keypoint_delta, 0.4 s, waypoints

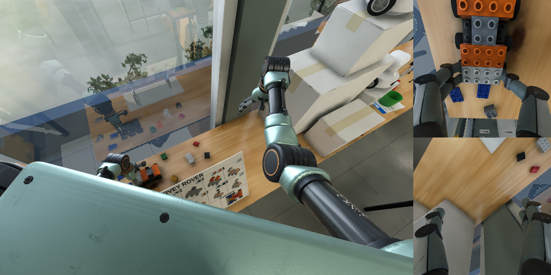R 220 595 460, 0 100 0, -97 0 24, 126, tips 0 -75 146, 12 74 147, -12 74 147. L -367 879 251, 0 100 1, 44 1 -90, 57, tips 0 37 145, 12 -37 146, -12 -37 146. Base. Camera 929, 0 87 49, 100 0 0

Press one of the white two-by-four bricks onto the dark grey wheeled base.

R497500502501500500501501500 L497498499494500510505501488t500501500i500499500m500499500 B500500500
